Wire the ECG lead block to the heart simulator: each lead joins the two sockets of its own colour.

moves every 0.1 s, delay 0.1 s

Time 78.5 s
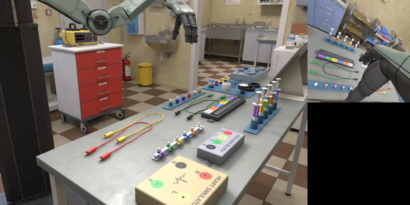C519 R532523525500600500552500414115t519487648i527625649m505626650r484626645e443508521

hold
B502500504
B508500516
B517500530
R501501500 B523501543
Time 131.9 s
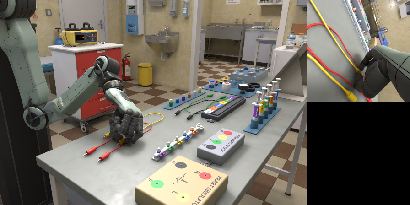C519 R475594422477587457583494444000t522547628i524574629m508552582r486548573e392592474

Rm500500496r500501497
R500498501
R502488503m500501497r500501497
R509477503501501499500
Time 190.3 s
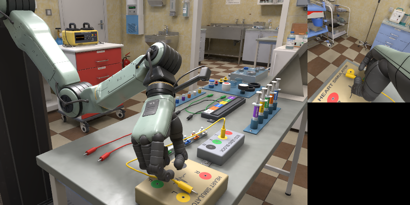C519 R511577358531593479449497414009t522536628i523577630m508553590r487548580e441565439

hold
R502503499502500503500
R505507497504500506500
R507510496504500507500
R507512495503499506500
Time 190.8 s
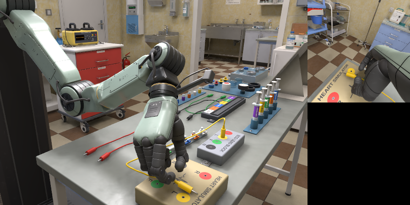C519 R513579357525595482449498414009t522536628i523577630m508553590r487548580e444561437

R506512496502499503500
R505511496
R504508497
R502505498
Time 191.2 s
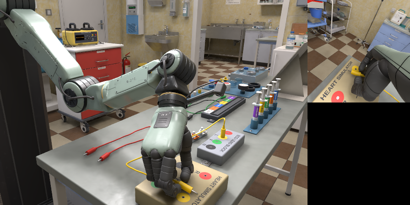C519 R515584355521597485450498414009t522536628i523577630m508553590r487548580e446558435

hold
R500501500
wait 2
Rt500503500i501497500
Rt500504500i501495500
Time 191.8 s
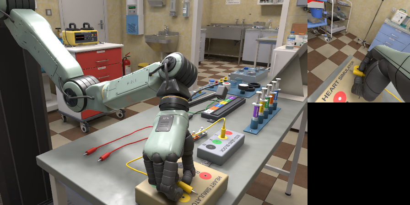C519 R515585355522596485450498414009t522537628i524576630m508553590r487548580e446558435

hold
Rt500502501i500495501
Ri500496501
Ri500495500
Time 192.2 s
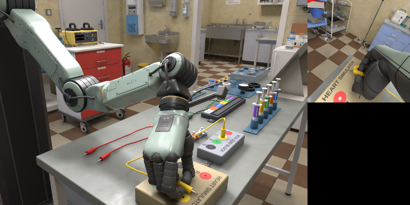C519 R516585355522596485450498414002t523540628i524570631m508553590r487548580e446558435

Rt500500499i501498498r500500499
Rt500505497i501494496m500500497r500500497
Rt501510495i502490494m500499496r500500496
R500501500t501510495m500500496r500500496
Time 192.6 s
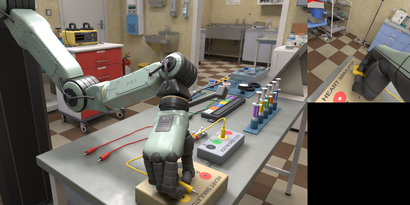C519 R515585355522596485450498414000t523541628i525568630m508553588r487548578e446558435

Rt501508498i502492497m500500496r500500496
R500501500t501504499i501496498m500500496r500500497
Rt500504499m500500496r500500497
R500502500t500505498i500494497m500500496r500501497
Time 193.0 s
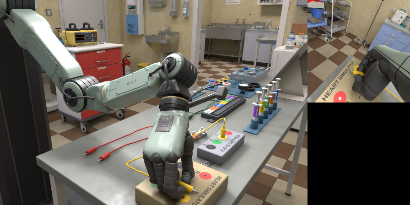C519 R515585355522596485450498414000t523541627i525568630m508552582r487548573e446559435

Rt501507498i501492497m500500496r500501497
Rt501508497i501491496m500500496r500501497
Rt501509497i502490495m500501497
R500503500t501510496i502489494r500501498
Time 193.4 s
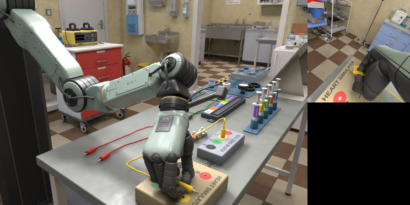C519 R515585355522596485449498414000t523541627i525568630m508553577r487550569e446559435

Rt501511496m500501499r500502499
Rr500502499
hold
R499497500
R498488501
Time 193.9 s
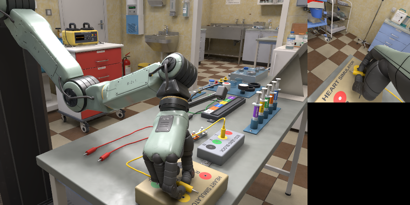C519 R515585355522596485450498414000t522542627i525567630m508554576r487552568e446559435

R497476502499498502500t502509496i502491495
R497468503499495505500t501505498i501494497
R498469501498490509500t501504499i501495498
R500478499497485513500
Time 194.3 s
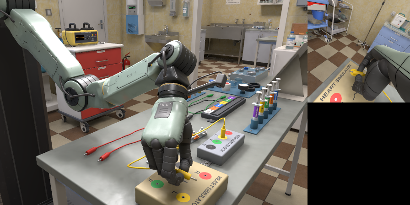C519 R514574356517597485455494411000t522541628i525568631m508554576r487552568e448556435

R501487498496482516500t501505498i501495497
R502491498496481517500t501507497i501493496
R503493498495481518500t502508497i502492496
R503495498495482518500t502509496i502491495
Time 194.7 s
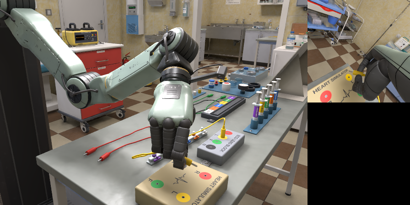C519 R514568355498598481484481403001t522541628i525567631m508554576r487552568e449555436

R502496498495483518500t502510495i502490494
R502496498495483519500t502512495i502489494
R503497499495483519500
R503497499495483519500
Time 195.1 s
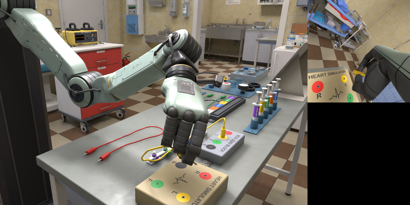C519 R514566353476592470517474405000t523542628i526567631m508554576r487552568e450555438

R502498499495484520500t502511495
R502499499495485521500
R503500499495485521500
R503500499494485520500
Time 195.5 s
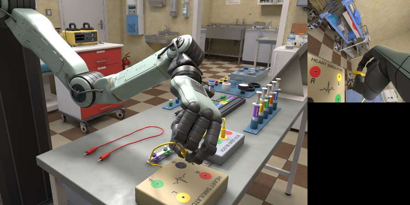C519 R514565352456577454550478416000t523542628i527567631m508554576r487552568e450556440

R502501499494486520500
R502502498494487521500
R502504498494488521500
R501508498495489519500
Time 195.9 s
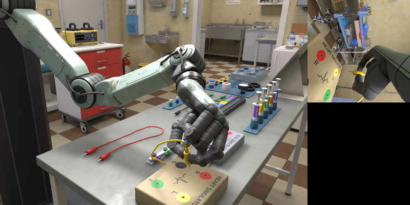C519 R515564351446558439569489429000t523542628i527567631m508554576r487552568e449559442

R499513496496491514500t503509496i500490494
R497518494497495509500t502505498i499494497
R496519493499498504500t502504499i499495498
R496515495500499501500
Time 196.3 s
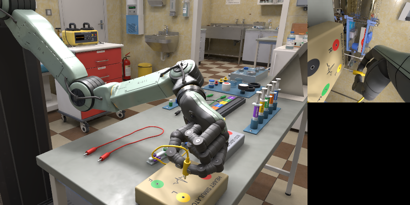C519 R514570349443544430577500437000t523541628i525568631m508554576r487552568e447561443

R497509497i501495497
hold
hold
R500500500
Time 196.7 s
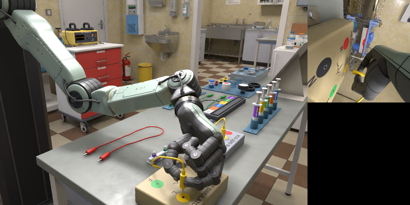C519 R513574347444544430578500437001t524541629i525568631m508554576r487552568e446562443

hold
R500501500499500500500
R501504499498500501500
R501506499
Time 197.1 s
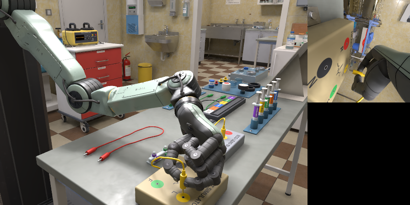C519 R513574347443543429578499437001t524541629i525568631m508554576r487552568e446562443

R501505500
R500504500
R500505500
R500504500
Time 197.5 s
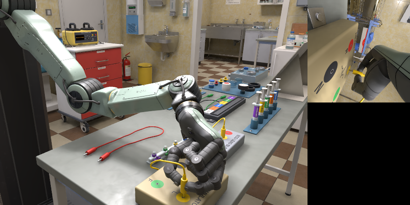C519 R514577347443542429578499437001t524541629i525568631m508554576r487552568e446563443

R500502500
hold
hold
Rt500508497i501493497
R500502500t501512494i502489494m500500501r500500501
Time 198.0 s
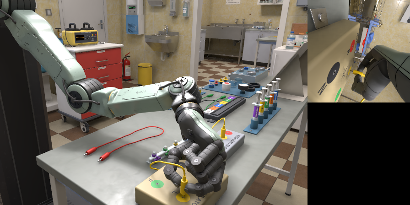C519 R514577347443542429578499437001t523541628i524568631m508554576r487552568e446563443

R500504500t502516492i503486491
R499505500t502513494i503487493m500500499r499500500
R499506500t502514493i503485491m500500499r500500499
R499508500500500501500t502516492i502483490
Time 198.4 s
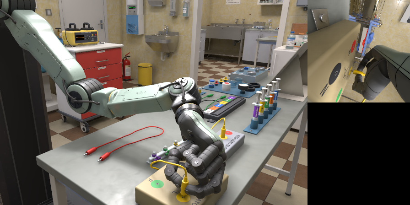C519 R514578347444543429578499437000t523543627i527568631m508554576r486552568e446563443

R499510500t503517491i502481488
R499510500
R499511500i503482489
R499513500
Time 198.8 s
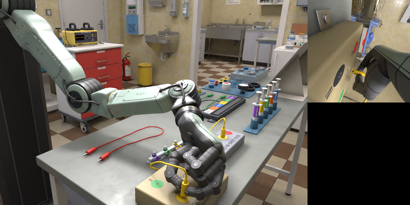C519 R514579347444542429578498437000t522543627i525568630m508554576r487552567e446563443

R499515500
R499517500t504517492
R501501499500500501500
R500500499
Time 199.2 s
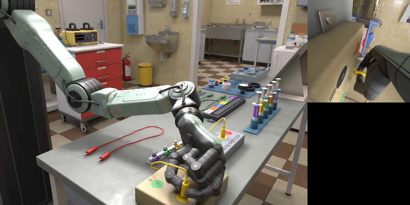C519 R514579347444543429578498437000t520543627i525568630m508554576r487552567e446563443

R500502499500500501500
hold
hold
hold
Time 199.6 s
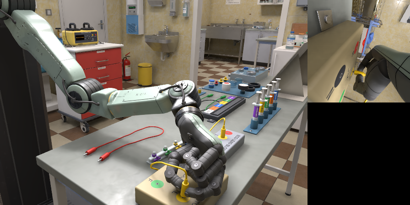C519 R514579347444542429578499437000t521543627i525567630m508554576r487552567e446563443

R499501500500500501500
R499499500
hold
hold
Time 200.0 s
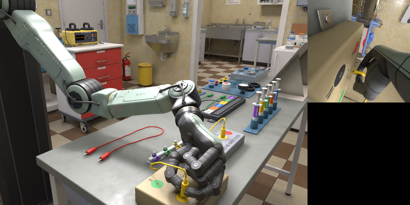C519 R514579347443542429578499437000t521543627i525568630m508554576r487552567e445563443

R499500501t504522488i505478485
R498501501501500501500t504523487i505477484
R497503501t504524486i505476483
R498504501
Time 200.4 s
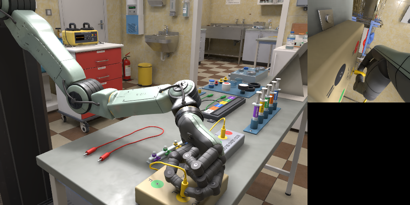C519 R514579347443542429578500437000t521544626i525568630m508554576r487552567e445563443

R498506501
R498509501
R498511501
R498513501
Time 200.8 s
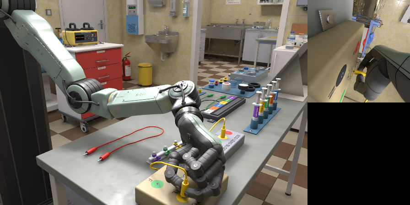C519 R514579347443542429578499437000t519544626i525568630m508554576r487552567e445563443

R497515501
R497517501
R497519501
R497520501
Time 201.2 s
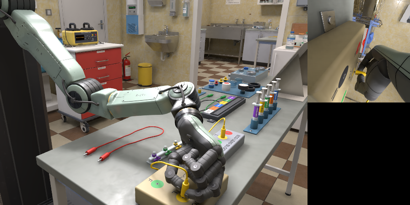C519 R514580347444542429578498437000t517545625i525568630m508554576r487552567e445563443

R497522500
R497523500t509522489
R498519500
R498521501
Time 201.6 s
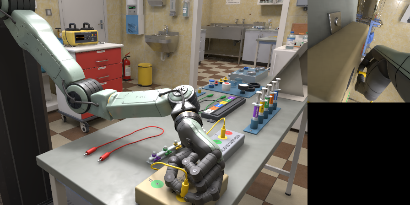C519 R514582347444542429578498437000t518545626i525568630m508554576r487552567e445563444

R498522500
R498520500
R502503498500500501500
hold
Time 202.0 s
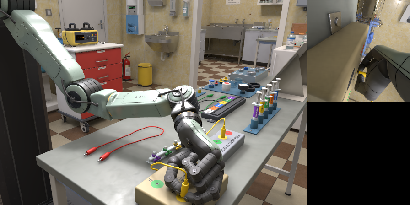C519 R514582347444543429578497437000t518544626i525568630m508554576r487552567e445563444

R502504499500500501500
hold
R501505499
hold
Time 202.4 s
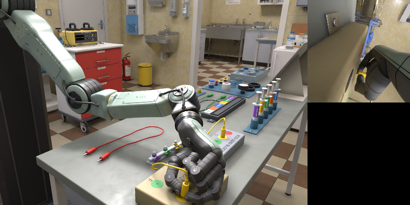C519 R514582347444542429578497437000t518543626i525567630m508554576r487552567e445563444

R501501499500500500500
hold
hold
hold
R500500500500500500500t508524486i505477484
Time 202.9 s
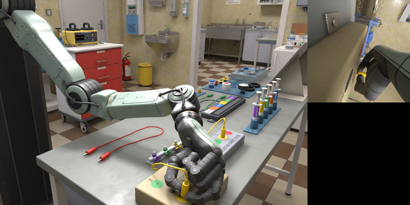C519 R514582347444543429578496437000t518543626i525567630m508554576r487552567e445564444

hold
hold
hold
Rt506519491i504481489
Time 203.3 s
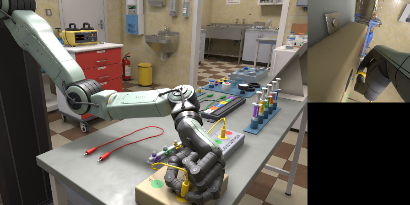C519 R514582347444543429578496437000t518544626i525567630m508554576r487552567e445564444

Rt502506497i501493497
Rt500499500i500499500
R500501499i500500499
Rt500500499i500500499
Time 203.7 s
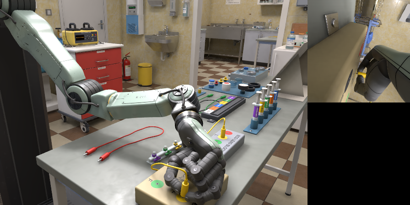C519 R514582347444543429578496437001t518541627i524568631m508554576r487552567e445564444

Ri500501499
Rt501498499i500503499
Rt501498500
Rt501498500
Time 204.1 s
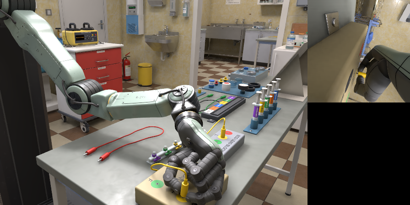C519 R514582347444543429578496437004t518539626i524571630m508554576r487552567e445564444

hold
hold
Rt501500501i499502500m500499505r500498504
Rt502501502i499502501m500499507r500499506
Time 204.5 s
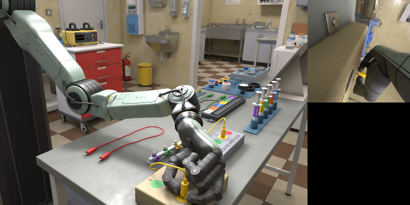C519 R514582347444543429578496437006t519538626i524572630m508553577r487551568e445564444

Rt503501502m500500507r500499506
Rm500500507r500499506
Rr500498505
R500500500501500500500r500499503
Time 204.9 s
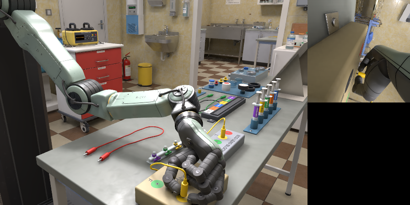C519 R514582347444543429578496437006t521538628i524573631m508553586r487549577e445564444

R500500500505500498500m499500501
R500499499509499494500
R499496498514500490500
R498493499517500488500t500501500m500500501
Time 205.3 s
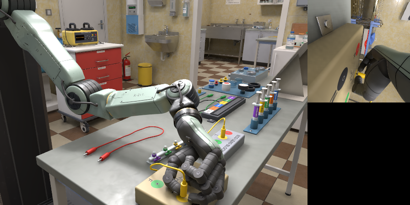C519 R514582347449556435578498437006t522538629i524573631m508552587r487549578e444563441

R499491499518500486500
R499491499518500486500
R498490499518500486500
R498491499518499486500t500501499
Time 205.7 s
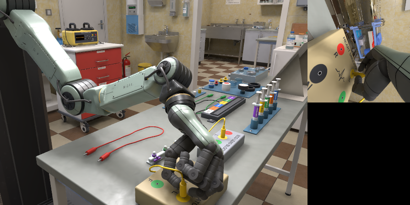C519 R514579348463580453578499437005t522539629i524574631m508552588r487549578e443561435

R498491499517499487500
R498492499517500488500
R499494499514500490500
R499495499510500492500t500499501m500500501
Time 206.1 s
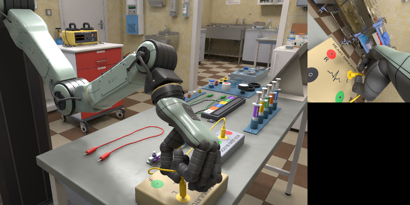C519 R515576348479594473578500438004t522540628i524574631m508552588r487549578e440558428

R499498500506500496500r500500501
Rm500500501r500500502
R501500500m500500501
Ri500501500m500500501
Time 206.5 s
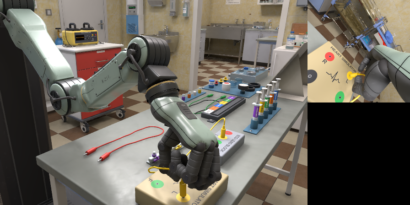C519 R515576348482596478579501438005t522539629i524574631m508552589r487549579e440558426

Rt500502500i500498500
R498500499t501505500i501495500
R497500499t500505500
Ri501495500
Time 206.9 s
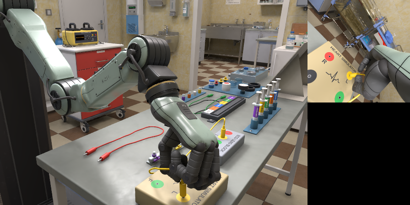C519 R514576348482596478579501438000t522543629i525570631m508552589r487549580e439558426

R499501500t500503500i500495500
R500503500t500499500i500499500
R500506500t501504497i501495497m500500499r500500499
R500510501t501507496i501493496m500500496r500500496
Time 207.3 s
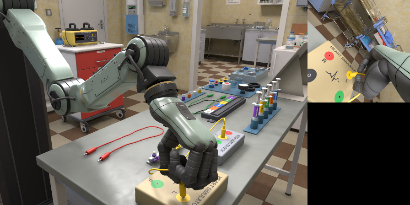C519 R514577348482596478578500438000t522543629i525568631m508552589r487549579e439558426

R501514502t501505498i501495498
R501518502m500500496r500500496
R501521502m500500497r500501497
hold
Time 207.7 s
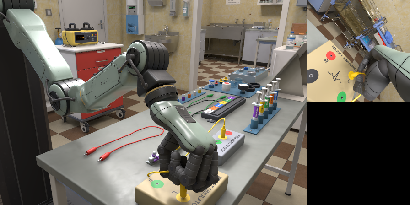C519 R514580349483596478578500438000t520542628i525569631m508552583r487549574e439559427

hold
R498498500
R497491498t502507498i501493498m500500499r500500499
R498491498500500500500
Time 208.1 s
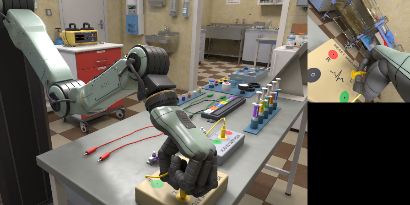C519 R514580348482596479578501438000t522542629i525569631m508553583r487550573e438559426

Rt501509496i501492496m500500497r500500498
Rt501508496i501493496m500500496r500501497
Rt501507497i501494497r500501497
Rm500500497r500501497
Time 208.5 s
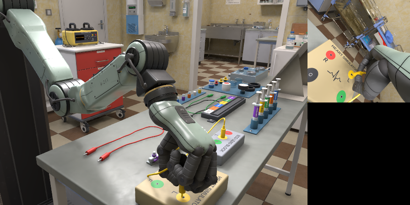C519 R514578348482596478578500438000t522542629i525568631m508553579r487551570e439559426

Rm500501497
R500501500
R501502500m500501498r500501499
hold
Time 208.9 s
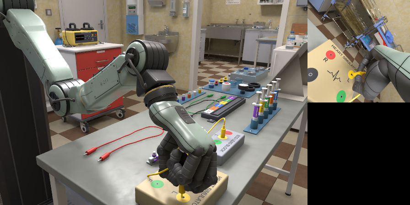C519 R514578348482596478578500438000t522542629i525568631m508554577r487551568e439559426

hold
Rt501508496i501493496
Rt501510496i501492496
R500504500t501511495i501490495
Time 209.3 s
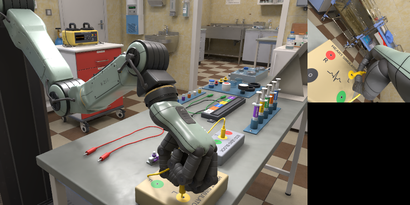C519 R514578348482596478578500438000t522542629i525568631m508554576r487552567e439559426

R500508501t501510496i501491496
R501512502t502511496i502490495
R501515502t502511496
R500517502t503512495i502489494
